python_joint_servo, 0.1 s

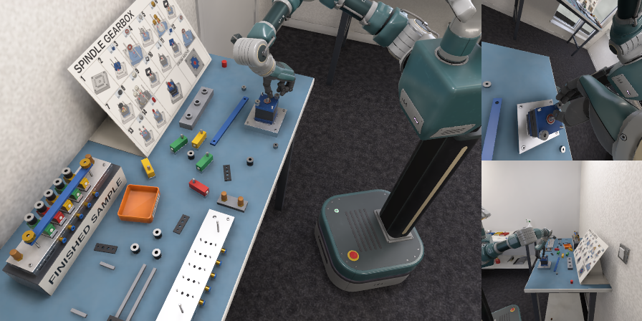R joints 117 32 -118 91 -49 110 29, 456 -155 113, 0 1 -100, -93 -38 0, 21, tips 15 29 125, 24 65 125, 6 65 125, -10 40 65, -21 39 59. Torso joints 602. Base. Camera 713 699 915, -11 -60 -79, -99 17 0
arm.servo_j([2.040, 0.565, -2.056, 1.583, -0.860, 1.927, 0.511])
arm.gripper.move(0.021)
arm.move_thumb(0.015, 0.029, 0.125)
arm.move_index(0.024, 0.065, 0.125)
arm.move_middle(0.006, 0.065, 0.125)
arm.move_ring(-0.010, 0.040, 0.065)
arm.move_little(-0.021, 0.039, 0.059)
torso.move(0.602)
base.move(0.000, 0.000, 0.000)

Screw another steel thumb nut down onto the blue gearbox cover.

arm.servo_j([2.124, 0.508, -2.119, 1.720, -1.047, 1.916, 0.095])
arm.gripper.move(0.020)
arm.move_thumb(0.015, 0.029, 0.124)
arm.move_ring(-0.010, 0.040, 0.066)
